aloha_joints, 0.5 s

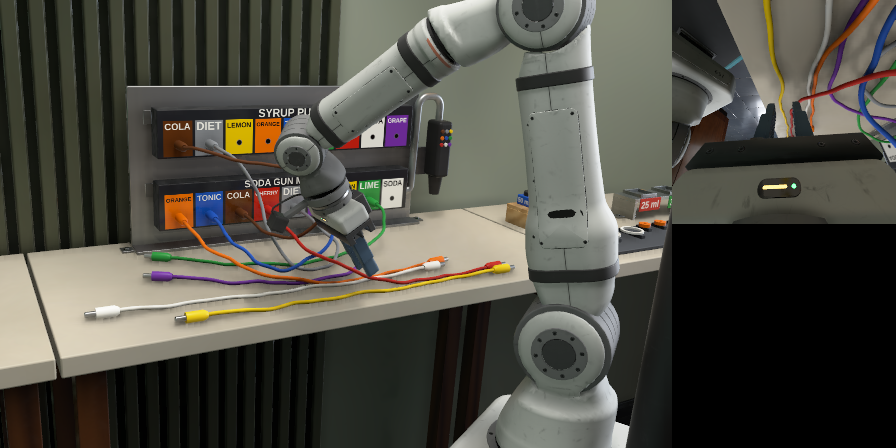R joints -7 6 123 -26 73 138, 393 -50 51, -24 -45 -86, 88 -47 0, 24. Torso joints 278. Base. Camera -145 845 421, 53 -80 -28, -82 -57 5
[-0.129, 0.099, 2.140, -0.451, 1.267, 2.406, 0.22, 0.278, 0.000, 0.000, 0.000]

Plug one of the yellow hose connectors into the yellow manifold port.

[-0.126, 0.153, 2.189, -0.472, 1.170, 2.457, 0.06, 0.278, 0.000, 0.000, 0.000]
